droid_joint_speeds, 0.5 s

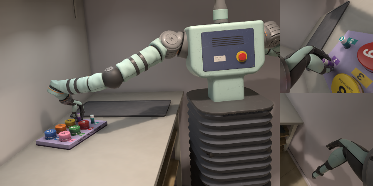R joints 52 51 -47 143 89 -136 132, 378 -136 164, -1 0 -100, 100 0 -1, 81, tips 13 -10 103, 18 89 104, 3 90 105. L joints -32 59 45 56 140 -108 -67, 109 696 39, -1 0 -100, -80 60 0, 15, tips 13 -24 105, 20 -52 106, 5 -52 105. Torso joints 253. Base. Camera -1449 457 544, 97 -4 -25, -7 -99 -8

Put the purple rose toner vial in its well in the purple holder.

[0.00, 0.00, 0.00, 0.00, 0.00, 0.00, 0.00, 0.00, 0.000, 0.000, 0.000, 0.000, 0.000, 0.000, 0.000, 0.000, 0.000, -0.22, 0.10, 0.15, 0.17, 0.19, -0.07, 0.19, 0.38, 0.000, 0.029, -0.001, 0.000, -0.035, -0.001, 0.000, -0.034, 0.000, 0.000, 0.000, 0.000, 0.000]
